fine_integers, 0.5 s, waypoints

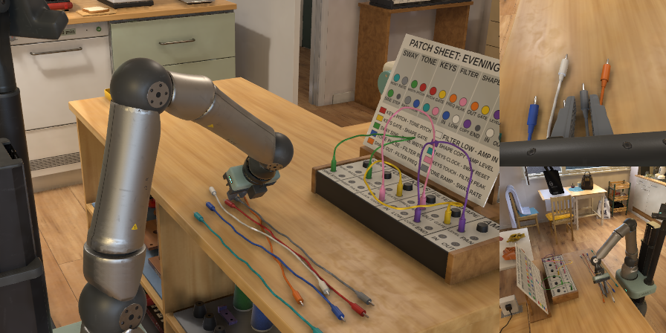R 422 254 23, -1 71 -71, 100 1 -1, 17. Base. Camera -234 -982 677, 45 80 -39, 87 -49 0
42206,25449,2252,-17489,-17609,-7185,1746,0,0,0

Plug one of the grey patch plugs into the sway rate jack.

42177,25809,1452,-17487,-17625,-7190,1764,4,-1,2
